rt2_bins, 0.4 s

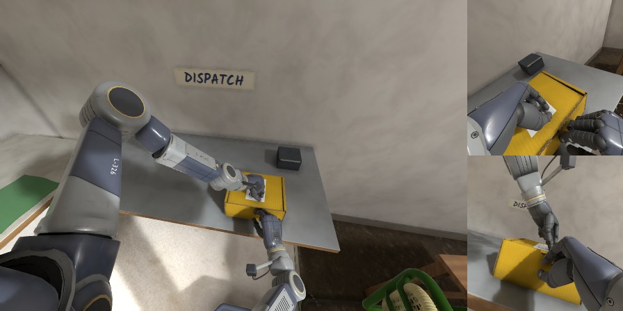R 447 -12 74, 65 47 -60, 70 -6 72, 3, tips 16 34 124, 16 60 126, 6 43 74, -10 40 66, -21 39 60. L 511 -22 116, -10 -32 -94, -91 42 -4, 0, tips 15 -39 124, 16 -58 125, 7 -44 70, -10 -41 62, -22 -40 57. Base. Head 10 42. Camera 115 16 686, 73 13 -67, 17 -98 0

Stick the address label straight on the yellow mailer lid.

0 128 128 128 128 128 128 247 128 128 128 128 128 128 128 128 128 128 128 128 128 128 128 121 129 128 128 128 128 242 129 129 128 128 128 128 128 128 129 128 128 129 129 128 129 128 128 128 128 128
